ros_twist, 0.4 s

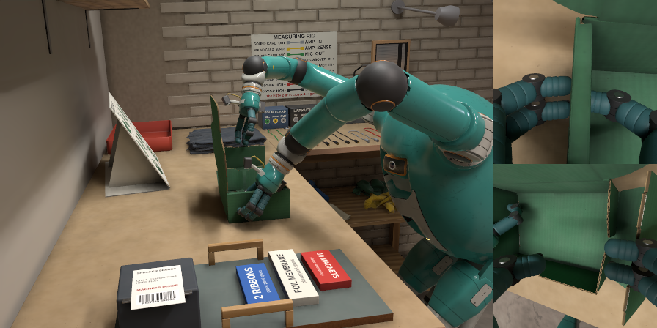R 556 -117 149, 23 43 -87, 12 -90 -42, 48, tips 0 -33 130, 12 32 131, -12 33 131. L 606 114 21, 65 0 -76, 1 -100 1, 5, tips 0 12 128, 12 -9 130, -12 -10 130. Base. Camera 749 1202 455, -14 -95 -27, -99 16 -3

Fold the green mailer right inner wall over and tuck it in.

right_twist: {linear: {x: -0.001, y: -0.168, z: -0.016}, angular: {x: 0.48, y: 0.01, z: 0.13}}
right_gripper: {position: 0.048}
right_thumb: {thumb_x: 0.000, thumb_y: 0.000, thumb_z: 0.000}
right_index: {index_x: 0.000, index_y: 0.000, index_z: 0.000}
right_middle: {middle_x: 0.000, middle_y: -0.003, middle_z: -0.002}
left_twist: {linear: {x: 0.000, y: 0.000, z: 0.000}, angular: {x: 0.00, y: 0.00, z: 0.00}}
left_gripper: {position: 0.000}
left_thumb: {thumb_x: 0.000, thumb_y: 0.000, thumb_z: 0.000}
left_index: {index_x: 0.000, index_y: 0.000, index_z: 0.000}
left_middle: {middle_x: 0.000, middle_y: 0.000, middle_z: 0.000}
cmd_vel: {linear: {x: 0.000, y: 0.000}, angular: {z: 0.000}}
